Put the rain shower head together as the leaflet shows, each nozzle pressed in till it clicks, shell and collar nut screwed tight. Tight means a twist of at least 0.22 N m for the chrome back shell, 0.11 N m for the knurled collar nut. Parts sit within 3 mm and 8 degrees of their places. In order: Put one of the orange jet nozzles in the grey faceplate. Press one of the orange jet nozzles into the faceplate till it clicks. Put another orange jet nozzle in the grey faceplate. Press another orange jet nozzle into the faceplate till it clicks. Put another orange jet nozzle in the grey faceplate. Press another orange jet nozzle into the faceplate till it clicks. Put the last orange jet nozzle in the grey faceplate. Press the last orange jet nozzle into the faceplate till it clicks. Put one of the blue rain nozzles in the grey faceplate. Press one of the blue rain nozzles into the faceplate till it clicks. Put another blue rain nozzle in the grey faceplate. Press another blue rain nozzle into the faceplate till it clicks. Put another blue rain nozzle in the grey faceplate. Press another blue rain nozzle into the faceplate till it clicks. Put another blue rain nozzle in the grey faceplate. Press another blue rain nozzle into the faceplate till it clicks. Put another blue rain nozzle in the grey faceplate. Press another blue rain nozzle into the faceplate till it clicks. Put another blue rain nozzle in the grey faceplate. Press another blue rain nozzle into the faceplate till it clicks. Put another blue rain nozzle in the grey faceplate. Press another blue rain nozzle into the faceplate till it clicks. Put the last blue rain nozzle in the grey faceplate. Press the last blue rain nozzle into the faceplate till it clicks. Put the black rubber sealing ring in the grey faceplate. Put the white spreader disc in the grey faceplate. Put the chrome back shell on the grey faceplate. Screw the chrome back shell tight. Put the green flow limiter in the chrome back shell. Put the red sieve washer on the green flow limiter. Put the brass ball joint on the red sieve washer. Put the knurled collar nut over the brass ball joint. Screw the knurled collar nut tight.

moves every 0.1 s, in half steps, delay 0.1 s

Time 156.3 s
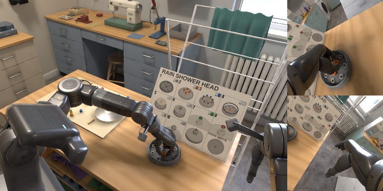C535 R586623339500600500555500584096t515488623i521606624m504606625r487607622l472604602e566623258 L532680392500600500401500516007t515470624i516440626m506456570r490459562l478460556e434625422

hold
L498498500
hold
Lt500497499i500502499r500500499
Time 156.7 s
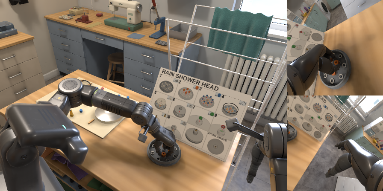C535 R586623339500600500555500584096t515488623i521606624m504606625r487607622l472604602e566623258 L532681392500600500401500516007t515470624i516440626m506456570r490459562l478460556e434625422

Lt500499500i500501500
Lt500501500i500499500r500500501
Li500499500r500500501
Lt500502500i500498500
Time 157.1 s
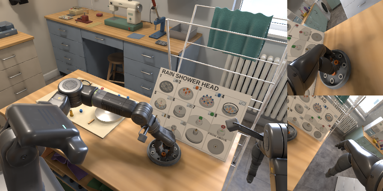C535 R586623339500600500555500584096t515488623i521606624m504606625r487607622l472604602e566623258 L532681392500600500401500516009t515471624i516439626m506456570r490459563l478460556e434625422

Lt500503500i499497500
Lt500503500i499497500
Lt500501500i499496500m500500502r500500501l500500501
Li500497500r500500502l500500502
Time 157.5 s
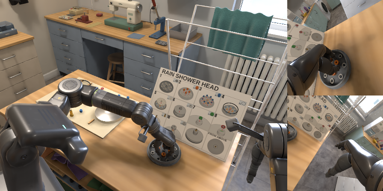C535 R586623339500600500555500584096t515488623i521606624m504606625r487607622l472604602e566623258 L532681392500600500401500516013t515474624i515436626m506456570r490459563l478460556e434625422

Lm500500502
Lm500500502r500500502
L498492500m500500502
L496484501m500500502l501501501
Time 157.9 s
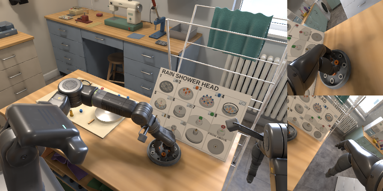C535 R586623339500600500555500584096t515488623i521606624m504606625r487607622l472604602e566623258 L532680392500600500401500516014t515473624i515433626m507457573r490460565l478460558e434625422

L491478504r500500501
L486478507
L488484505
hold
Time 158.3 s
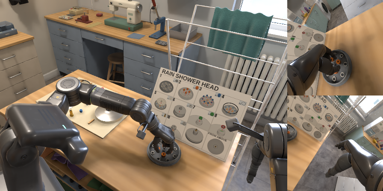C535 R586623339500600500555500584096t515488623i521606624m504606625r487607622l472604602e566623258 L530677393500600500401500516014t515473624i515433626m507457574r490460566l479461559e432624422

hold
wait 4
L498498501t500495500i500506500
hold
Lt500495500i500506500
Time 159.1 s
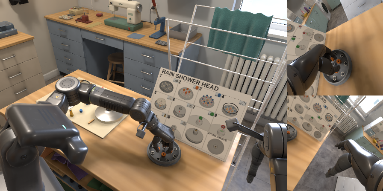C535 R586623339500600500555500584096t515488623i521606624m504606625r487607622l472604602e566623258 L530677393500600500401500516010t515471624i515436626m507457574r490460566l479461559e432624422

Lt500496500i501507500
Lt500496500i501506500
Lt500496500i501507500
Lt500496500i501507499
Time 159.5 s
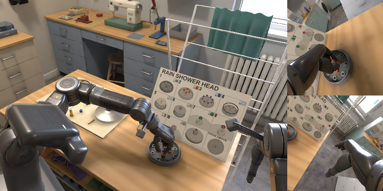C535 R586623339500600500555500584096t515488623i521606624m504606625r487607622l472604602e566623258 L530677393500600500401500516000t515465624i516444626m507456574r490460566l479461559e432624422

Lt500496500
L498500500t500496500
L498502500t500495500
L498508500t500495500
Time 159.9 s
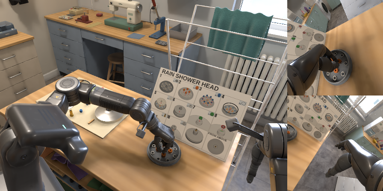C535 R586623339500600500555500584096t515488623i521606624m504606625r487607622l472604602e566623258 L530677393500600500401500516000t515462625i517449625m507456574r490460566l479461559e432624422

L496512499t500497499i500503499e500500500
L496516501t500495498i501506498m500500498r500500498l500500498
L493522502m500500497r500500497
L493526504m500500497r500500497l500500497
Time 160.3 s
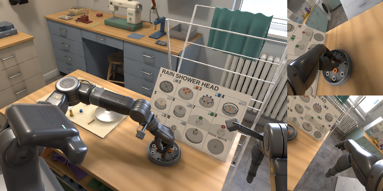C535 R586623339500600500555500584096t515488623i521606624m504606625r487607622l472604602e566623258 L530678393501600500401501516000t515461625i517450625m507456573r490460565l479461558e432624422

Lm500500497r500500497
Lm500500497l500499498
Lr500499498
Li500503499
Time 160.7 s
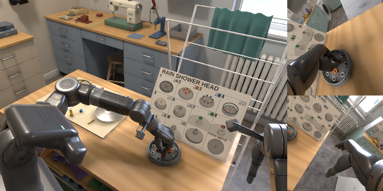C535 R586623339500600500555500584096t515488623i521606624m504606625r487607622l472604602e566623258 L531678393502600499401502516000t515461625i517450625m507456568r490459561l478460555e432624423

L492518500t500497499i500501500
L492508498t500504499i499493501m500500503r500500502l500500501
L494492499t500511499i498483501m500500505r500500503l501502503
L496472499t500512500i498483501m500500505r500499503l500501504
L484456506502498500500i498481499r500500502l501501503
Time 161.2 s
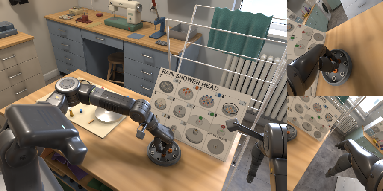C535 R586623339500600500555500584096t515488623i521606624m504606625r487607622l472604602e566623258 L530677393500600499401500516003t515468624i516442627m507457572r490459563l479461557e432623422

L462450521502494500500i499492499r500500502l500500502
L434458541500492500500i500498500e431484512
L409474558500492500500i500501500r500501501e403496515
L394490568500492500500e390506511
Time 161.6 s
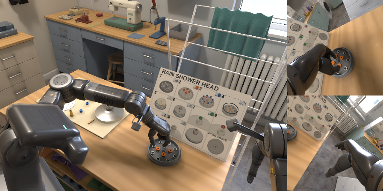C535 R586623339500600500555500584096t515488623i521606624m504606625r487607622l472604602e566623258 L518668401500600500401500511016t515474625i515431626m507456574r490459566l479461560e418620424

L389498571500492502500e383514506
L392496570500492500500
L390500569500492500500
L392498570500492502500
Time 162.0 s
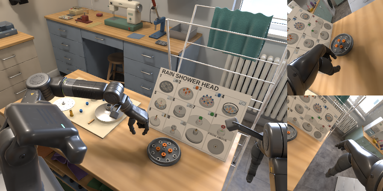C535 R586623339500600500555500584096t515488623i521606624m504606625r487607622l472604602e566623258 L498668414500600500400500506016t515474625i515432625m507456574r490460566l479461560e394624424

L394498570500494502500
L392498570500494502500t500499500
L392498568500492500500
L392498570500492500500
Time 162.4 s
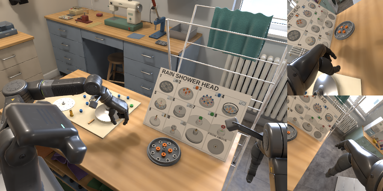C535 R586623339500600500555500584096t515488623i521606624m504606625r487607622l472604602e566623258 L476668429500600500400500501015t515474625i515432625m507456574r490460566l479461560e373630418

L392498568500492502500
L392498568500492502500
L394498568500492502500
L397500567500492502500
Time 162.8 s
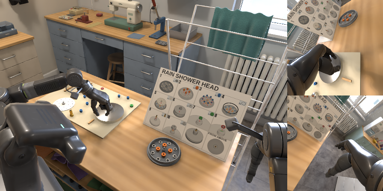C535 R586623339500600500555500584096t515488623i521606624m504606625r487607622l472604602e566623258 L453668444500600500400500495015t515474625i515432625m507456574r490460566l479461560e360634410

L399500563500492500500
L407504559502492500500
L422512548502492500500
L446520534500494502500
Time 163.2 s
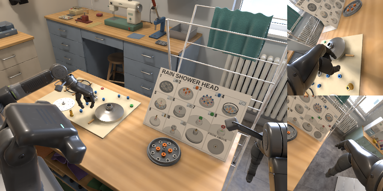C535 R586623339500600500555500584096t515488623i521606624m504606625r487607622l472604602e566623258 L433669457500600500401500489015t515473625i515432625m507456574r490460566l479461560e354636405

L469526517500496502500
L486522507
L496510501
hold
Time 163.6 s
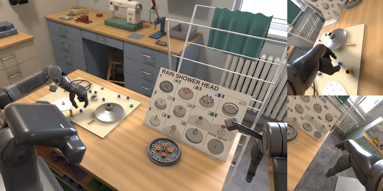C535 R586623339500600500555500584096t515488623i521606624m504606625r487607622l472604602e566623258 L427674461500600499401500487015t515473625i515432625m507456574r490460566l479461560e353636404

hold
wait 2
L501496496
L503496495
hold
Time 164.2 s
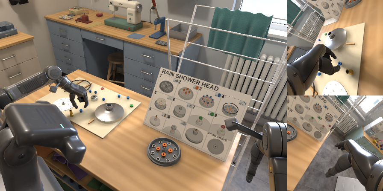C535 R586623339500600500555500584096t515488623i521606624m504606625r487607622l472604602e566623258 L427674461499600500401499487015t515473625i515432625m507456574r490460566l479461560e353636404

hold
hold
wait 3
L497512497
L493528496500498498500
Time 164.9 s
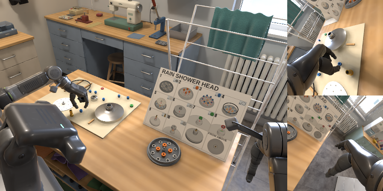C535 R586623339500600500555500584096t515488623i521606624m504606625r487607622l472604602e566623258 L428675461500600500401500487015t515473625i515432625m507456574r490460566l479461560e353636404

L493530496
L497518497
hold
L501500496
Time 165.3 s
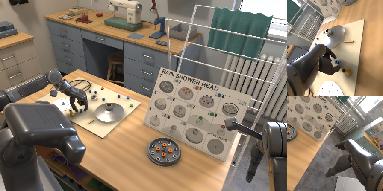C535 R586623339500600500555500584096t515488623i521606624m504606625r487607622l472604602e566623258 L427680461500600500401500486015t515473625i515432625m507456574r490460566l479461560e351637403

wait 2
Lt500497500i500502500
Lt500495500i500504500
Lt500495500i500504500
Lt500495500i500504500
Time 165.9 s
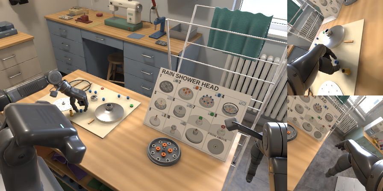C535 R586623339500600500555500584096t515488623i521606624m504606625r487607622l472604602e566623258 L427680461500600500401500486008t515469625i515435625m507456574r490460566l479461560e351637403

Lt500495500i500504500
Lt500495500i500505500
Lt500495500i501505500
Lt500498499i500502499
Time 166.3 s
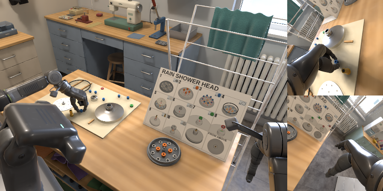C535 R586623339500600500555500584096t515488623i521606624m504606625r487607622l472604602e566623258 L427680461500600500401500486003t515465625i515438626m507456574r490460566l479461560e351637403

L500494498500502500500t501496498i501503498m500500499r500500498l500500498
L500478498500504500500t501494498i501506498m500500497
L503460497500510500500i501506499r500500497l501500497
L516446485502522500500t500495499m500500497l501499498
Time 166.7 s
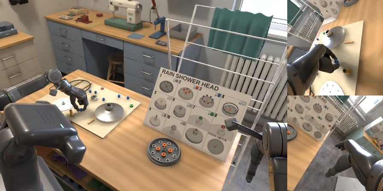C535 R586623339500600500555500584096t515488623i521606624m504606625r487607622l472604602e566623258 L427675461500600500400500491002t515465624i516439626m507456571r491460563l479461557e352636404

L538442472502532500500
L568454451500538500500r499499499
L590474436500538500500
L601488428500538500500
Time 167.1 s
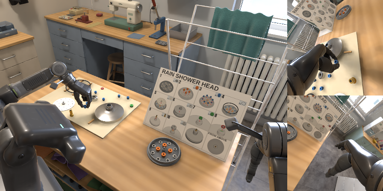C535 R586623339500600500555500584096t515488623i521606624m504606625r487607622l472604602e566623258 L442668450500600500402500518003t515465625i516439626m507456570r490459562l479460556e359635410

L604494423500540500500
L604498423500540500500e564486541
L603498425500538500500
L603496425498538500500
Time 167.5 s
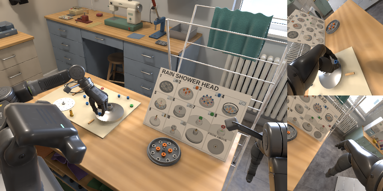C535 R586623339500600500555500584096t515488623i521606624m504606625r487607622l472604602e566623258 L464667435500600500410500544003t515465625i516439626m507456570r490459562l479460556e372632418

L603498425498538500500
L605498426500538498500e599486533
L603498427500538498500e607484527
L601496426500538498500e614486521
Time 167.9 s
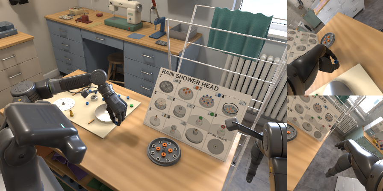C535 R586623339500600500555500584096t515488623i521606624m504606625r487607622l472604602e566623258 L483667422500600500424500565003t515465625i516439626m507456570r490459562l479460556e393630425

L602498425500538500500
L603498425500538500500
L603498427500538498500e629498495
L593502433500538498500e623498486
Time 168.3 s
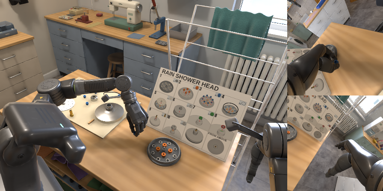C535 R586623339500600500555500584096t515488623i521606624m504606625r487607622l472604602e566623258 L507668404500600500448500585003t515465625i516439626m507456570r490459562l479460556e418629426

L584508439500540500500e617502476
L564520452500538498500t502495499m500500499r500500499l500500499e599510474
L543532468499536498500e576518476
L518536484500526498500
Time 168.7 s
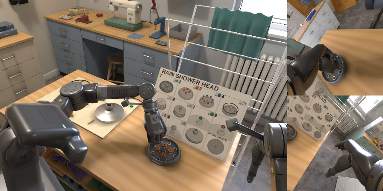C535 R586623339500600500555500584096t515488623i521606624m504606625r487607622l472604602e566623258 L519672396500600500470500595003t516465625i516439626m507456569r490459561l479460556e439630421

L503528497500516500500
L498514501
hold
hold
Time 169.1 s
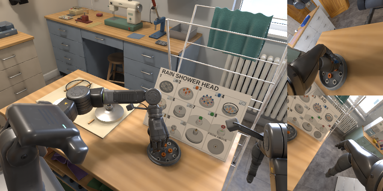C535 R586623339500600500555500584096t515488623i521606624m504606625r487607622l472604602e566623258 L520676395500600500477500597003t516465625i516439626m507456569r490459561l479460555e442633420

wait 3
L496500501
L493500502
hold
hold
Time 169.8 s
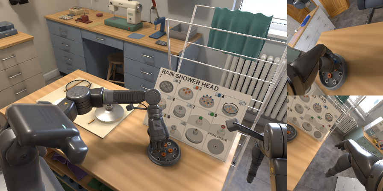C535 R586623339500600500555500584096t515488623i521606624m504606625r487607622l472604602e566623258 L520676396500600500477500597003t516465625i516439626m507456569r490459561l479460555e441633420

hold
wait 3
L498506501t499494499i500504499
L498514501
L498516501
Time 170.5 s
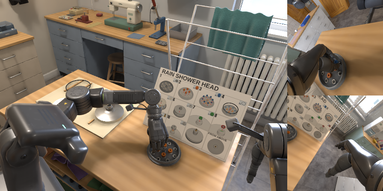C535 R586623339500600500555500584096t515488623i521606624m504606625r487607622l472604602e566623258 L520678396500600500477500597002t515465625i515439626m507456569r490459561l479460555e441634420

L498512500500502498500
L498508500
L496508499
hold
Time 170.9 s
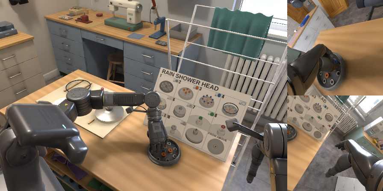C535 R586623339500600500555500584096t515488623i521606624m504606625r487607622l472604602e566623258 L520680396500600500478500597002t515465625i515439626m507456569r490459561l479460555e441635420

hold
hold
L496498501
L494494500
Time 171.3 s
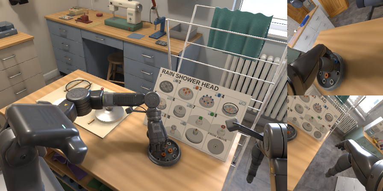C535 R586623339500600500555500584096t515488623i521606624m504606625r487607622l472604602e566623258 L519680396501600500478500597002t515465625i515439626m507456569r490459561l479460555e441635420

hold
L496496501t502495498i501505499
L498502501
L498504501
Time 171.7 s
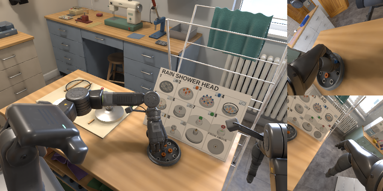C535 R586623339500600500555500584096t515488623i521606624m504606625r487607622l472604602e566623258 L519680396501600500478500597002t516464625i516439626m507456569r490459561l479460555e440635420

L498504500
hold
hold
hold
